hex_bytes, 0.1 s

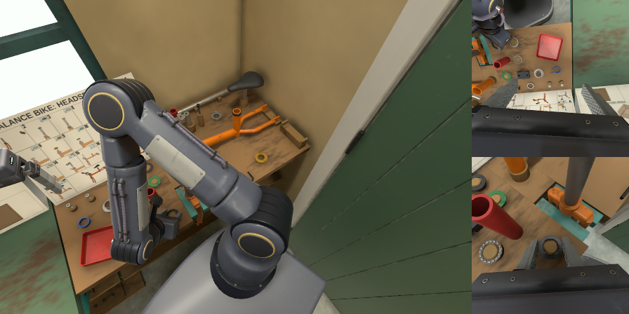R -206 711 247, 12 79 61, 98 0 -18, 40. L -432 431 184, 0 100 0, -92 0 -40, 110. Base. Camera 1512, 0 83 55, 100 0 0

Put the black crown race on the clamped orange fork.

86280B79A800800800BC3800800800800800800000800800800
